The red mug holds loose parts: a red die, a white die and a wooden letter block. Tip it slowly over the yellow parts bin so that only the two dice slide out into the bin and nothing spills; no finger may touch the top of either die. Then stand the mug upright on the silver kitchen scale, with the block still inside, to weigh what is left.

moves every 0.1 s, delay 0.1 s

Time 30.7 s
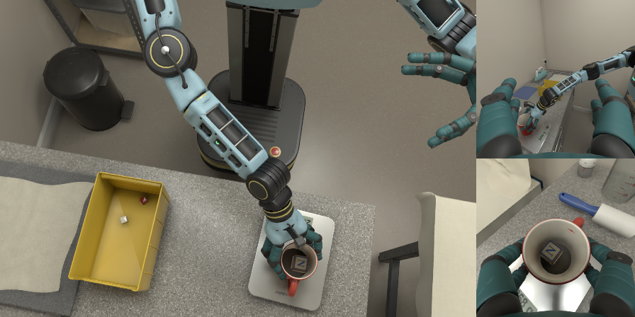C573 R529744270531571437411499454072t519457631i519545631m481544631r481458631e464687363 L571657325402507481481505598112t519566631i519434631m481434631r481566631e616708388

Rt500491500i500509500m500509500r500490500
Rt500495500i500506500m500505500r500494500
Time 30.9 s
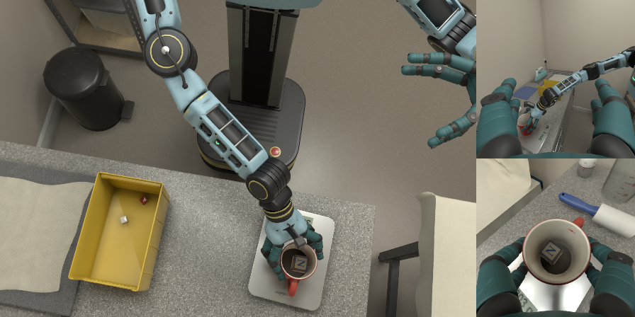C573 R529744270531571437411499454081t519452631i519549631m481547631r481454631e464687363 L571657325402507481481505598112t519566631i519434631m481434631r481566631e616708388

Ri500501500
R498496504t500491500i500507500m500509500r500490500
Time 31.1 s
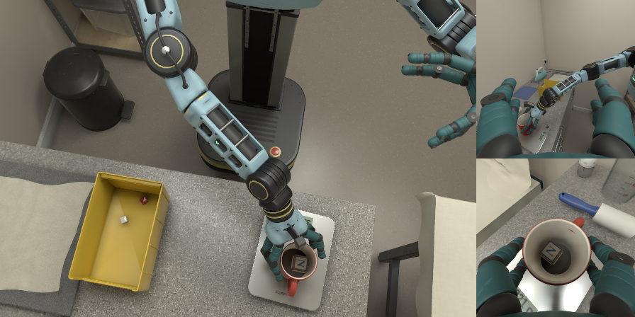C573 R529744270531571437411499454088t519449631i519553631m481551631r481449631e464687363 L571657325402507481481505598112t519566631i519434631m481434631r481566631e616708388

R496491509
R492482515
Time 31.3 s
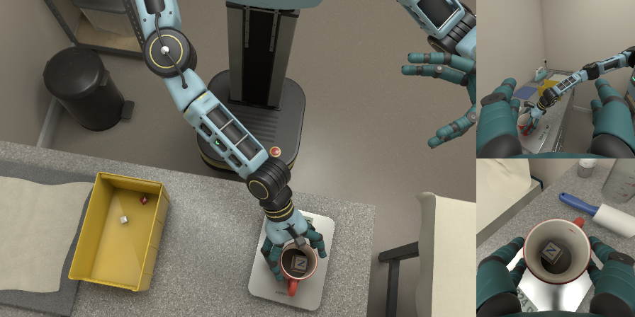C573 R529744270531571437411499454095t519444631i519555631m481555632r481445632e464687362 L571657325402507481481505598112t519566631i519434631m481434631r481566631e616708388

R488470522
R486459527
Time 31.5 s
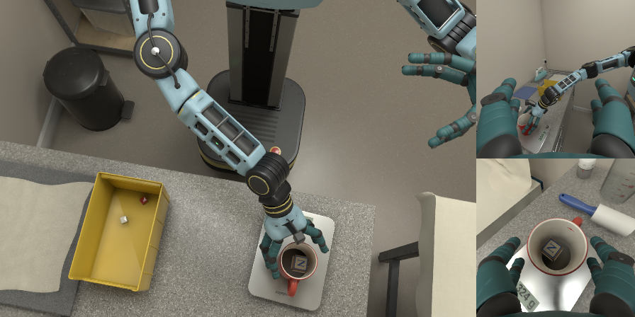C573 R528741272531571437411498454103t519440631i519559631m481559631r481440631e459686361 L571657325402507481481505598112t519566631i519434631m481434631r481566631e616708388

R485449529
R487444527
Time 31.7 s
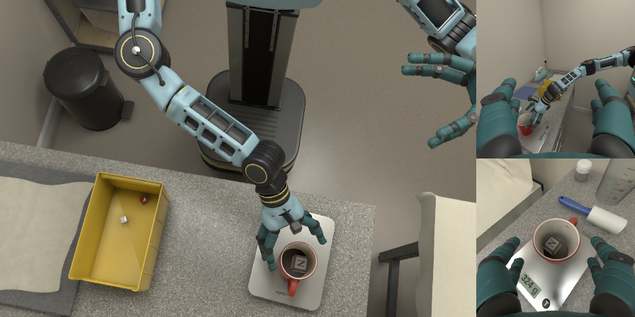C573 R526734277531571437411499454104t519440631i519560631m481560631r481440631e451684360 L571657325402507481481505598112t519566631i519434631m481434631r481566631e616708388

R489443523
R491448519
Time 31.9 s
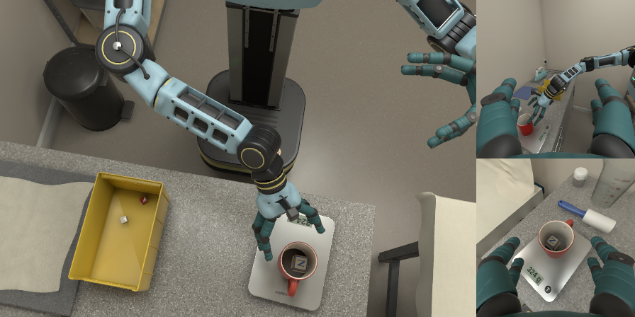C573 R523725281531571437411499454104t519440631i519560631m481560631r481439631e444681359 L571657325402507481481505598112t519566631i519434631m481434631r481566631e616708388

R494459514
R496471509
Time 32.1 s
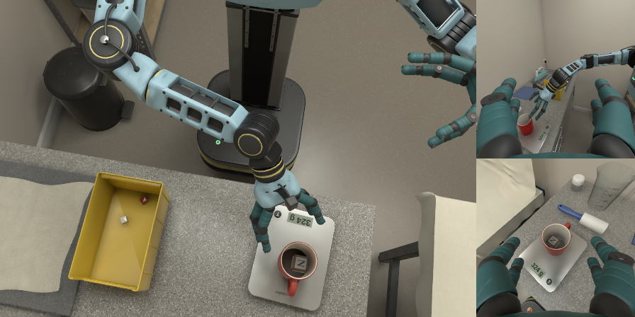C573 R522716284531571437411499454104t519440631i519560631m481560631r481439631e440677359 L571657325402507481481505598112t519566631i519434631m481434631r481566631e616708388

hold
hold
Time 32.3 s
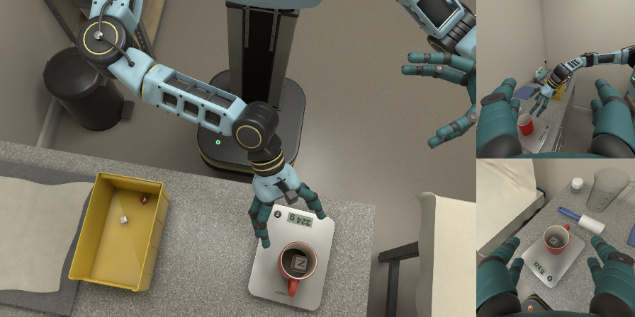C573 R522712285531571437411499454104t519440631i519560631m481560631r481439631e438674359 L571657325402507481481505598112t519566631i519434631m481434631r481566631e616708388

hold
hold
